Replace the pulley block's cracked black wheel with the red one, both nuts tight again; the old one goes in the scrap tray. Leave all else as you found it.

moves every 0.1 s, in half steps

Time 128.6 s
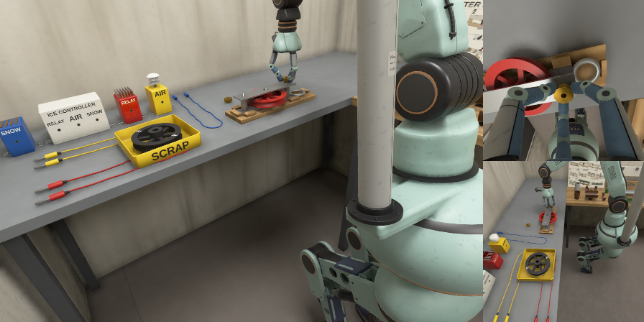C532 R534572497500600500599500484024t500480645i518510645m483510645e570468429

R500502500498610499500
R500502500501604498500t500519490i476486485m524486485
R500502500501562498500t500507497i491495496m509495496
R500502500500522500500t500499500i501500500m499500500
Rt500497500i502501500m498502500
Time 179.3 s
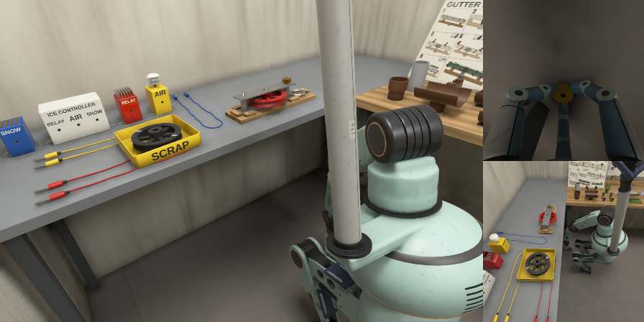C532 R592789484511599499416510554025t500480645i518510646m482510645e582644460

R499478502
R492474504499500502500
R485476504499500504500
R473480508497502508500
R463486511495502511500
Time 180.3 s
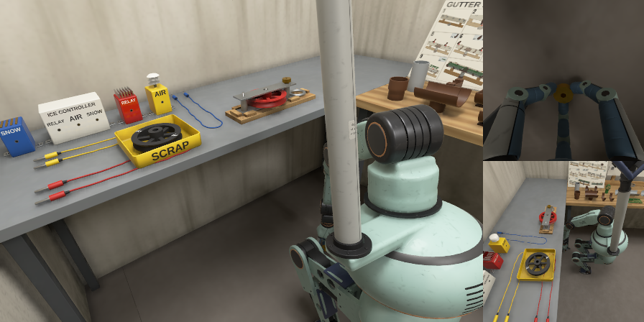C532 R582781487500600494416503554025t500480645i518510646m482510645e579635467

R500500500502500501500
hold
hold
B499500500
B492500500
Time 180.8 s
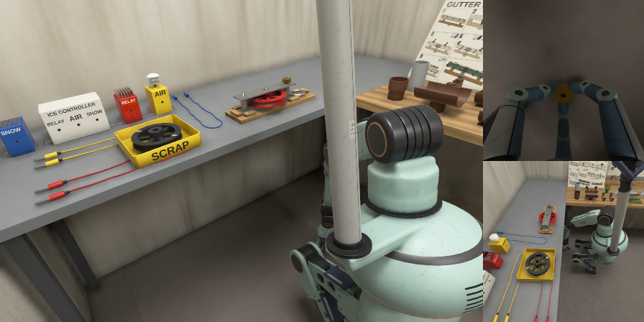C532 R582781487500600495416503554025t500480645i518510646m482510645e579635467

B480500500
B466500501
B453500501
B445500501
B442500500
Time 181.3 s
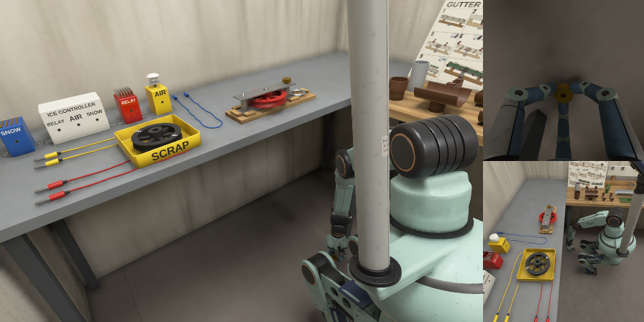C532 R589781472500600495416503554025t500480645i518510646m482510645e588635449

B441500500
B444500501
B451500501
B461500501
B473500500
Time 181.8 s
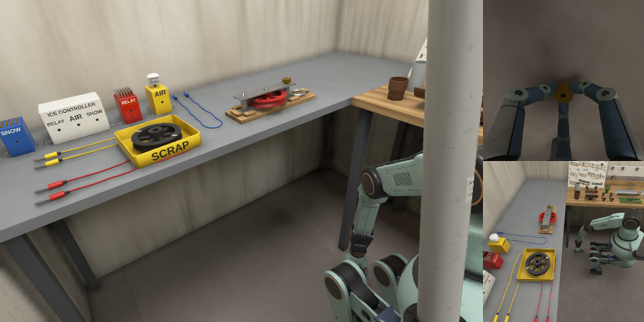C532 R602781443500600495416502554025t500480645i518510646m482510645e600635423

B487500500
hold
hold
hold
hold
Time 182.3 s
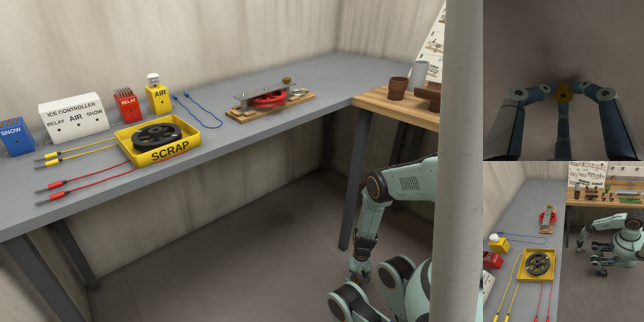C532 R603781440500600495416503554025t500480645i518510646m482510645e601635420

hold
R479490495500492500500
R455480490498486499500
R433470487498480499500
R421466483498474499500
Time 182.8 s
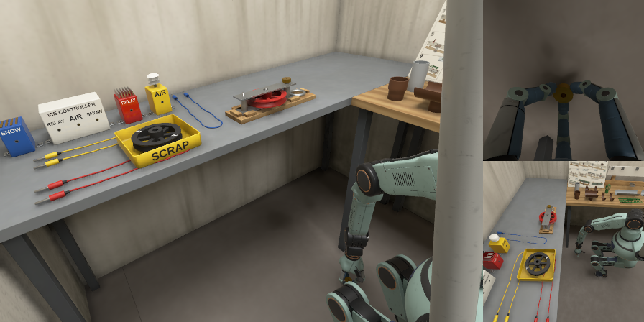C532 R592776438501600495410503543025t500480645i518510646m482510645e594630423

R414464483497472498500
R412464482496472499500
R412462482496472499500
R412462482496470499500
R417460483496470499500
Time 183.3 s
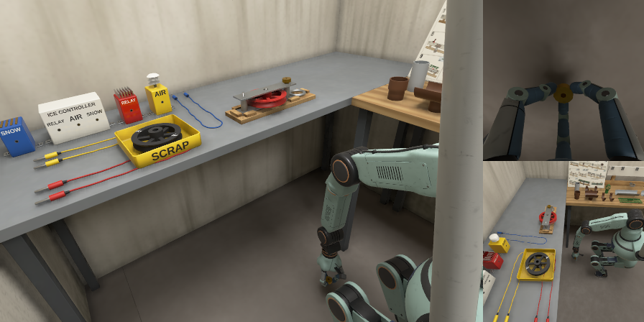C532 R568766432504600492402505517025t500480645i518510646m482510645e574619423

R417456483497470500500
R424446483497470500500
R435434481497468500500
R449422481497466500500
R461414482496466502500
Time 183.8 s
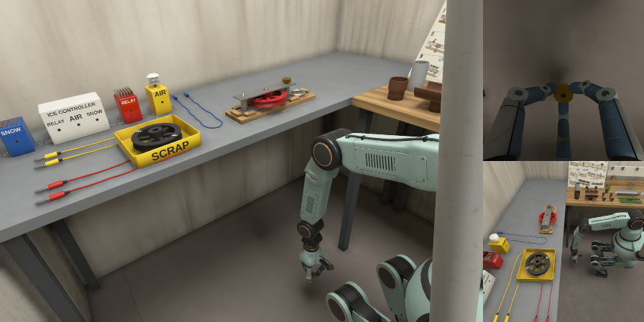C532 R552750428506599492401505489025t500480645i518510646m482510645e559603422

R471410482496468502500
R477408484497468500500
R480408483497468500500
R480408483497470500500
R478408482496468502500
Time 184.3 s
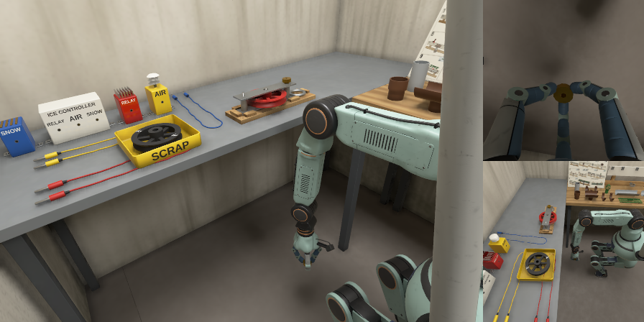C532 R544723423507599492410503457025t500480645i518510646m482510645e552577421

R478408482494468501500
R480408483497468500500
R480410483497468500500
R480406483496468502500
R482408487496470502500
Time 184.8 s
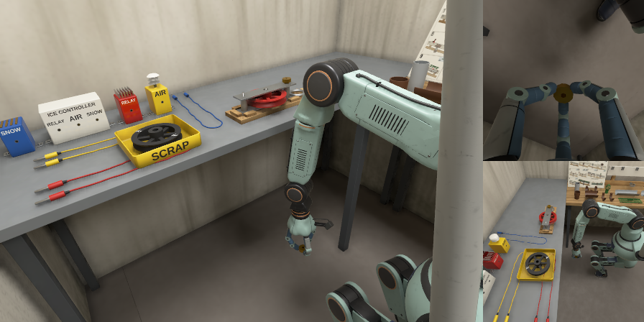C532 R539700419508599492425500434025t500480645i518510646m482510645e550552415

R484406488496470502500
R484406491499472502500
R488406496499472502500
R490404497498472503500
R491404499499474504500
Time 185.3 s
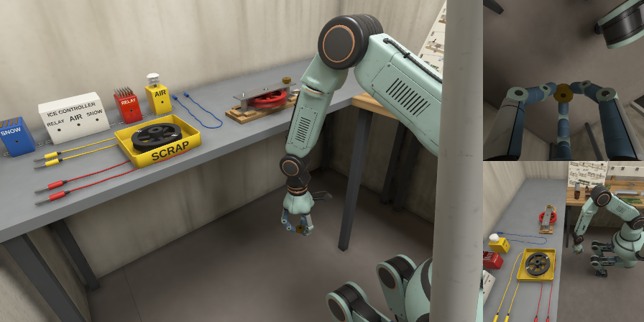C532 R535671417507600493448498414025t500480645i518510646m482510645e555529406

R492404501501474506500
R492404504499474504500
R495406504500476503500
R493404503500476503500
R493404503500474503500
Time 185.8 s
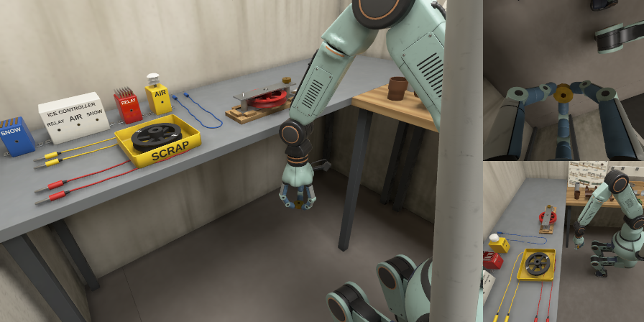C532 R534644417504600496471497404025t500480645i518510646m482510645e566509395

R492404504500474503500
R494404505502474504500
R493404503502476504500
R493404503500476503500
R492406504500474503500
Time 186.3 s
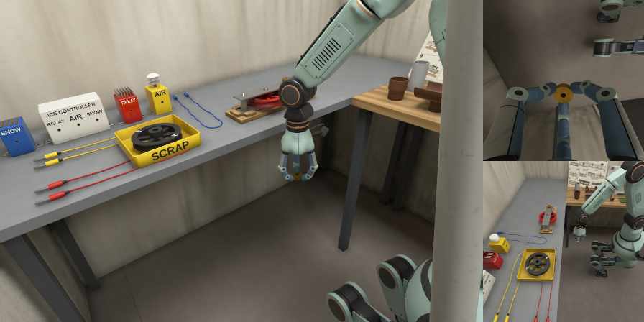C532 R532620418502600498492498400025t500480645i518510646m482510645e579496382

R491404506502474504500i473487483m526486484
R490406507503474502500
R487406511505472503500
R484406513504470505500
R482408514505472506500
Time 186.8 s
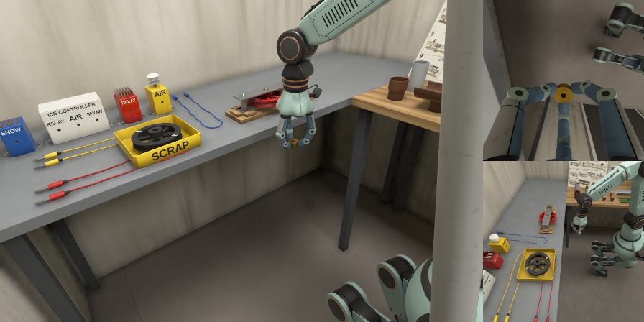C532 R528591421497600502521503402025t500480645i517511646m482511645e590490373

R478410517507472505500i474486484m525486485
R477410518507470505500
R474412523505468503500
R469418530504470501500t500518491i475487484
R457432540499470494500
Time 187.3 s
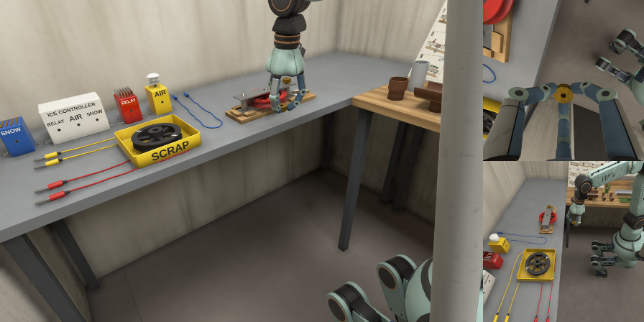C532 R521567428494600506548508413025t500480645i517511646m482511646e592488371

R449450547494472491500m524486485
R453470543491478491500
R467484533493486493500
R483494517496494495500
hold
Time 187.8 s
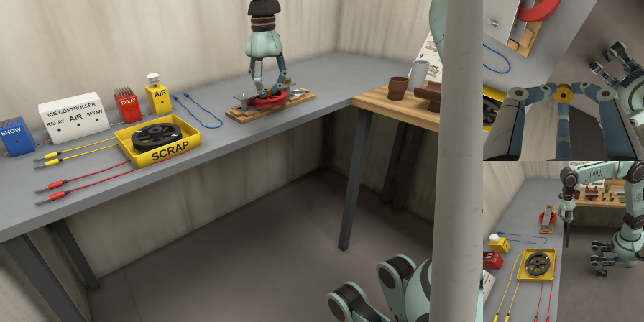C532 R512561436500600500561500420025t500480645i517511646m482510646e579496381

hold
hold
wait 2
R499500502
R498498503
hold
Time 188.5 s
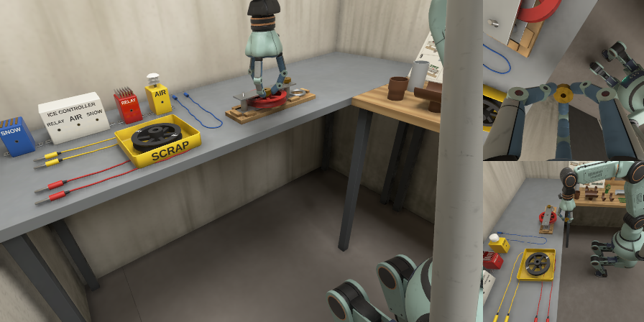C532 R512561437500600500560500420025t500480645i517511646m482510646e578496381

hold
hold
R500500500 B504500500
B516500500
B531500500
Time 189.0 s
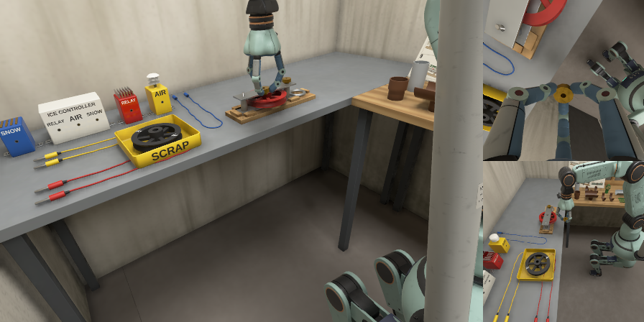C532 R510560440500600500560500420025t500480645i517511646m482510646e577496384

B544500500
B552500500
Ri476486485m525487485 B555500501
B552500501
B543500500
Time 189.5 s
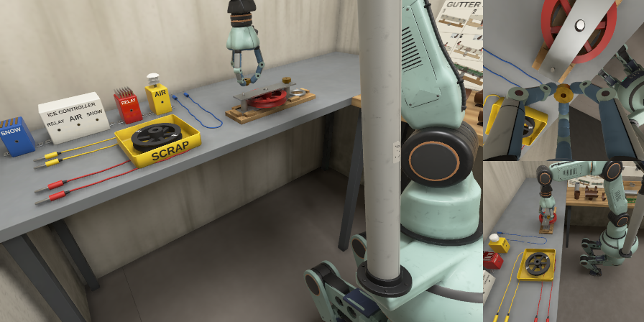C532 R498561464500600500561500420025t500480645i518510646m482511646e565496408

B530500500
B515500500
hold
hold
hold
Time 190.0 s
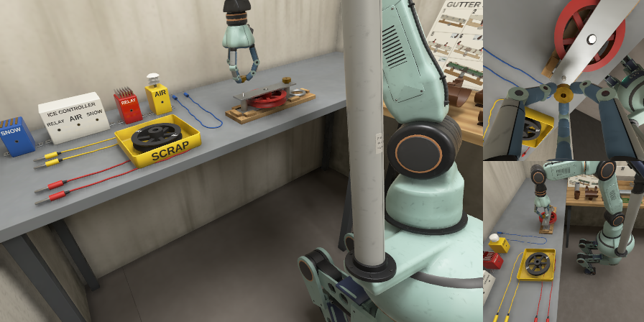C532 R495561471500600500560500420025t500480645i518510646m482511646e562496416

hold
hold
hold
R502514501502500504500
R503530502505498506500
R503534502505498506500
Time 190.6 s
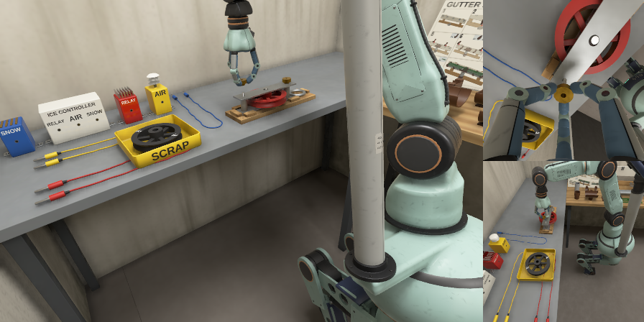C532 R495564471498600502561503421025t500480645i518510646m482511646e563495415

R502528501504498505500
R502516501502498504500t500517491i475488484m524486485
hold
hold
R500500500t500518491i474486484
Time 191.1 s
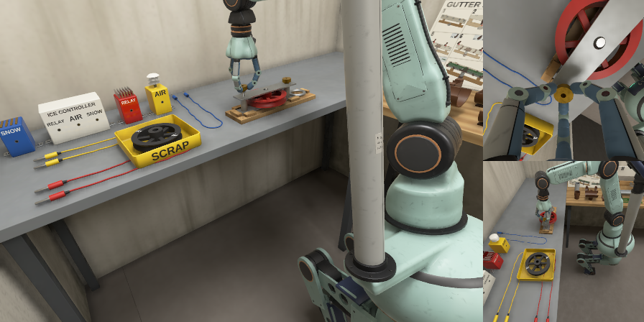C532 R496568471495600504562506422025t500480645i517511645m482511646e565494414

Rt500519490i474486483m526486483
hold
R501500498
hold
R501500498
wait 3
R499502502
R499506502
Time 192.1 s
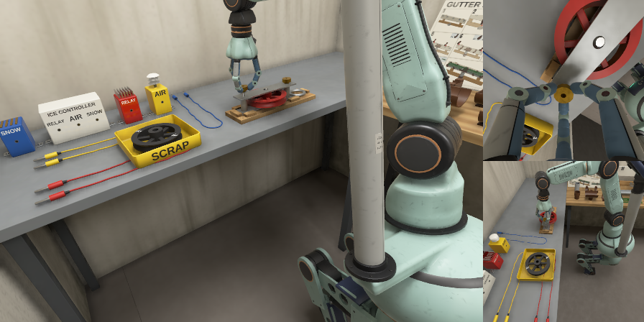C532 R496569471495600503562506422025t500480645i517511645m482511646e565494414

R500510500
R500512500
R500512500
R500508500
hold
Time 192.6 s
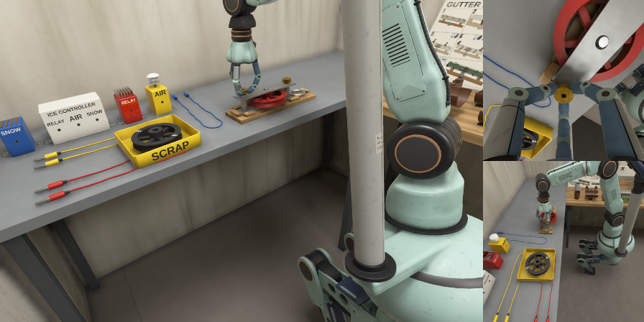C532 R496571471495600503562506422025t500480645i517511646m482511646e564494414

Ri473485482m527485482
hold
Rt500515493i478488487m521488488
Rt500505498i492496497m508496497
Rt500499500i501500500m499500500
Rt500497500i503501500m498501500
Rt500495500i504502500m496502500
Rt500492501i507504500m494504500
Rm494503500
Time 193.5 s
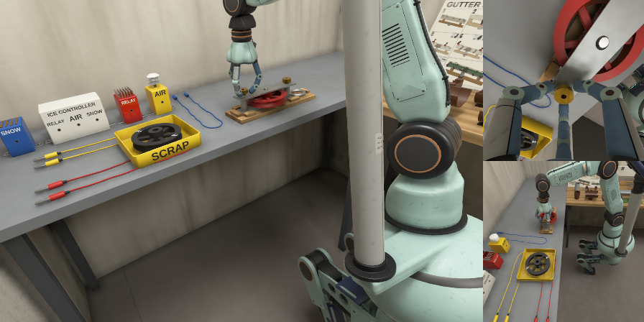C532 R496571471495600503562506422039t500473646i524514646m476514646e564495414

hold
hold
R498498499496500495500m500500501
R498494499493500490500t500504501i496497501m504498501
Ri492495500m508495500
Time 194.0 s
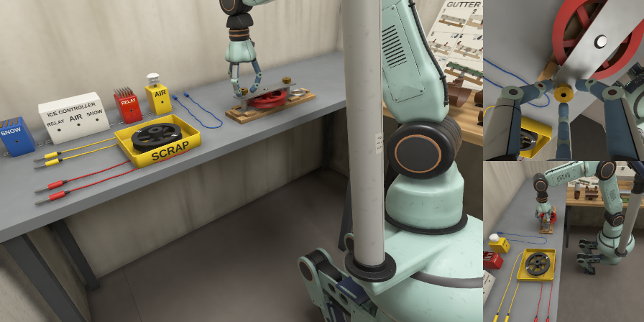C532 R495571471499600500562501421040t500472647i525514647m475514647e562496416

Rt500505500i496497500m505497500
Rt500506500i496497500m505497500
Rt500506498i494497498m506497498
Rt500516492i480488489m520488489
Rt500521489i474485484m526485483
